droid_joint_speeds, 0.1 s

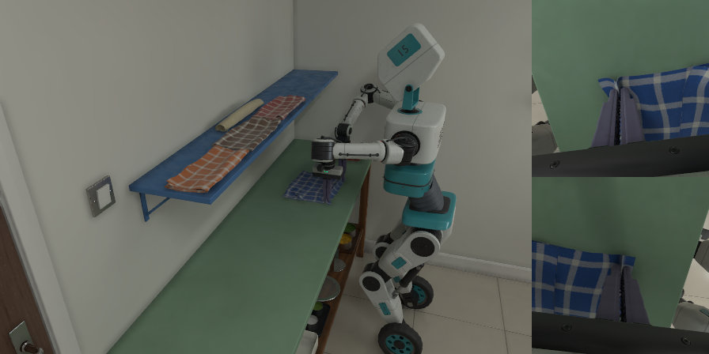R joints 100 27 -115 114 91 -68 -11, 374 -92 14, 0 0 -100, -100 -10 0, 3. L joints 100 38 -115 119 88 -70 -6, 371 145 14, 0 0 -100, 100 9 0, 3. Torso joints 296. Base. Camera -184 1813 999, 41 -79 -44, -89 -45 -4

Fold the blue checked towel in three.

[0.01, 0.00, 0.01, -0.01, 0.02, -0.01, -0.02, 0.96, 0.00, -0.01, 0.01, -0.02, 0.01, 0.00, -0.01, 0.95, 0.000, 0.000, 0.000, 0.00]
